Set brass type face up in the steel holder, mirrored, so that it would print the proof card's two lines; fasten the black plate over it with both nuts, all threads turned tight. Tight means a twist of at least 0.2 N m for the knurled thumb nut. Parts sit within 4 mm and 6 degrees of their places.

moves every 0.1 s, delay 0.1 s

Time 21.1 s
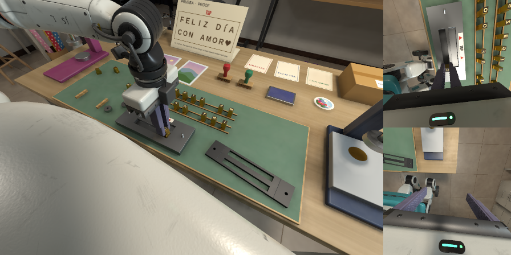C553 R596535226500600500582500443128e609503161 L478591318500600500546500589013e404517326 E535553

L501505499
L502504498
hold
hold
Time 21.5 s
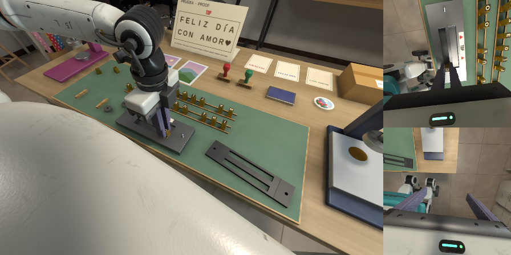C553 R596535226500600500582500443128e609503161 L478593318500600500546500589013e404517327 E535553

L501500500500500499510
L501500500500500499506
hold
hold
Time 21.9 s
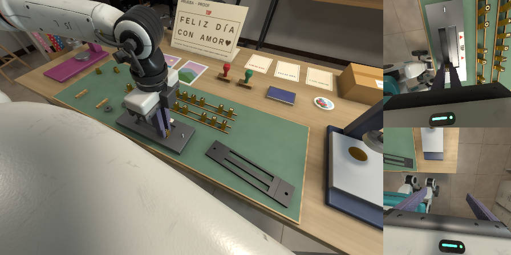C553 R596535226500600500582500443128e609503161 L478593318500600500546499589019e404517327 E535553

L500499500
L500490499
L499481502500500500511e498491496
L496482515e494494494
